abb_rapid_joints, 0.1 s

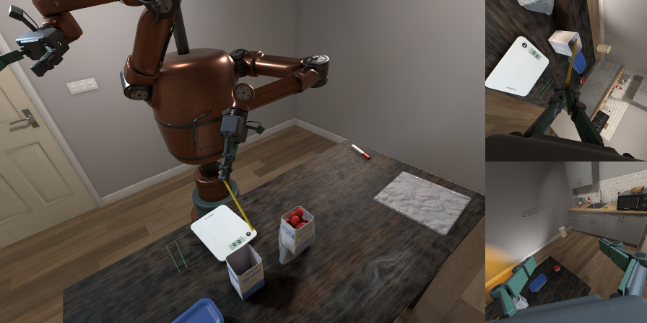R joints 140 8 65 137 -83 -90 87, 260 -543 627, 75 -59 -30, -62 -79 0, 138. L joints 82 41 -81 126 41 -54 -27, 521 -146 273, 42 -61 -68, 39 -55 74, 6. Torso joints 493. Camera 1063 -384 715, -72 41 -56, 55 83 -10
T_ROB_R: MoveAbsJ [139.6,8.4,65.4,137.1,-83.4,-89.6,86.9], vmax, fine, tool0;
T_ROB_R: g_MoveTo 138.0;
T_ROB_L: MoveAbsJ [81.9,40.7,-80.9,125.9,41.3,-53.5,-26.9], vmax, fine, tool0;
T_ROB_L: g_MoveTo 6.2;
Set_torso [492.9];

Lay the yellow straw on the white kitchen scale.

T_ROB_L: MoveAbsJ [83.3,39.7,-85.9,127.1,38.1,-54.5,-33.7], vmax, fine, tool0;
T_ROB_L: g_MoveTo 0.2;
